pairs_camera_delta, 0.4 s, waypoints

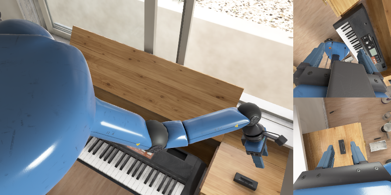R 418 223 930, 41 76 50, -50 65 -57, 46. L -576 -159 1096, -1 65 76, 96 -20 19, 94. Camera 1231, 1 -65 -76

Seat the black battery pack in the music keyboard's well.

R: position x=-1 y=+51 z=+60 | L: position x=-2 y=+52 z=+60
